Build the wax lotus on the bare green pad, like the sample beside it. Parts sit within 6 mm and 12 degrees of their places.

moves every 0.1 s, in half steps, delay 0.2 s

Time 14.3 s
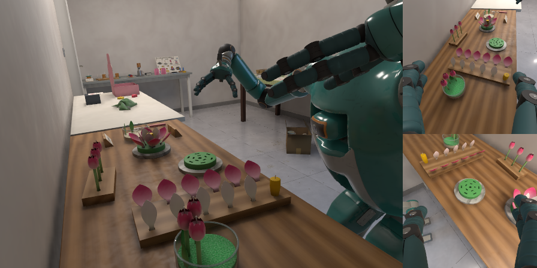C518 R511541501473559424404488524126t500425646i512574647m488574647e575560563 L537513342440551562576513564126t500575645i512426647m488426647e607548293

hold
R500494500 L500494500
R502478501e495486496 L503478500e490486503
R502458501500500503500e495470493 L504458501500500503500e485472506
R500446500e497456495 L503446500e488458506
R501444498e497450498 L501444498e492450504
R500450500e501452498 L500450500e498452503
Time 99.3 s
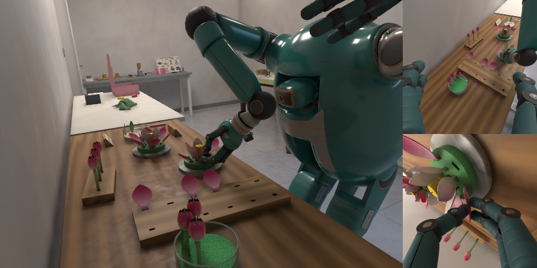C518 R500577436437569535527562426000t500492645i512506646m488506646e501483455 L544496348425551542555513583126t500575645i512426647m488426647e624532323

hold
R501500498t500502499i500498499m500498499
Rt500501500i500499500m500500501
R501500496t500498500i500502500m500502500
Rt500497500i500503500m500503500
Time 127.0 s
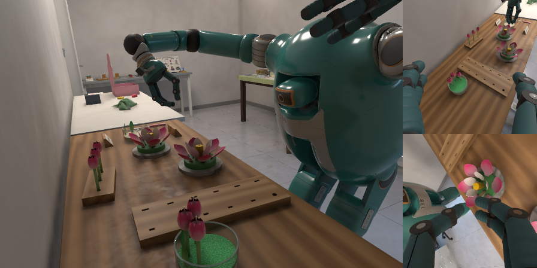C518 R475540468552578465423561521015t500483646i512516647m488515647e491491547 L544496348425551542555513583126t500575645i512426647m488426647e624532323

hold
hold
hold
hold
hold
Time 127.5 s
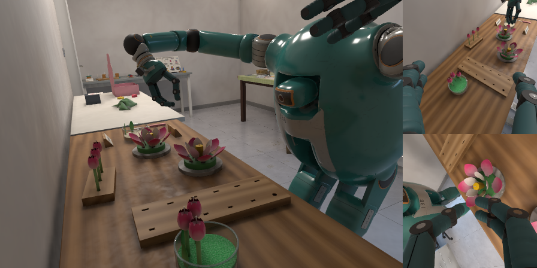C518 R475540468552578465423561520015t500483646i512516647m488515647e491491546 L544496348425551542555513583126t500575645i512426647m488426647e624532323

hold
hold
hold
hold
hold
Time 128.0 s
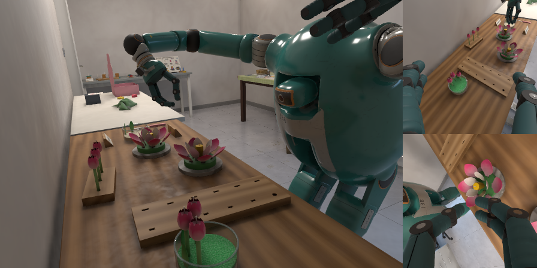C518 R475540468552578465423561520015t500483646i512516647m488515647e491491546 L544496348425551542555513583126t500575645i512426647m488426647e624532323

done
